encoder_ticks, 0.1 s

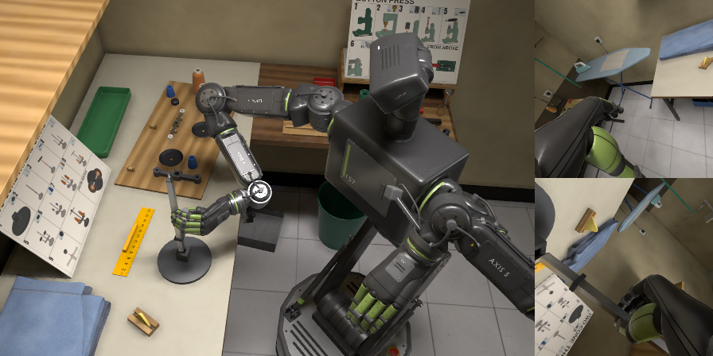R joints 76 56 -119 131 -31 -95 22, 473 -289 220, 66 -75 0, 75 66 -5, 9, tips 15 37 124, 21 61 125, 4 60 125, -13 59 122, -27 58 109. L joints 125 70 -75 129 98 -100 60, 342 257 447, 0 -1 -100, -100 0 0, 96, tips 15 12 123, 21 -106 124, 4 -106 125, -13 -107 122, -28 -104 102. Torso joints 466. Base. Camera 793 489 1311, -41 -52 -75, -80 60 2
2911,2685,695,3539,1692,963,2293,9,15,37,124,21,61,125,4,60,125,-13,59,122,-27,58,109,3471,2847,1193,3516,3164,907,2728,96,15,12,123,21,-106,124,4,-106,125,-13,-107,122,-28,-104,102,466,0,0,2048

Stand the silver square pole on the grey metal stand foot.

2906,2687,691,3535,1688,970,2294,0,14,57,116,20,47,120,4,56,122,-13,57,121,-27,58,109,3471,2847,1193,3516,3164,907,2728,96,15,12,123,21,-106,124,4,-106,125,-13,-107,122,-28,-104,102,466,0,0,2048
